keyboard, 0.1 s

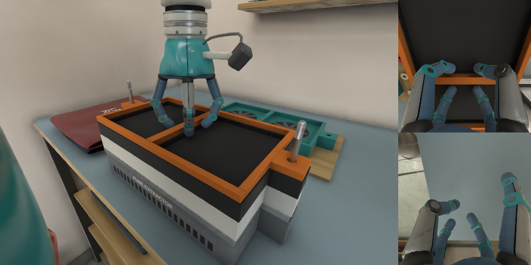R 313 19 43, 0 100 0, 100 0 10, 20, tips 0 -20 123, 75 0 122, 0 14 124, -32 0 123. L -19 124 285, 0 100 -1, 9 -1 -100, 44, tips 0 29 123, 29 0 123, 0 -29 123, -28 0 123. Base. Head 47 27. Camera 248, 0 45 89, 100 0 0

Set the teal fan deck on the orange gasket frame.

L> r3
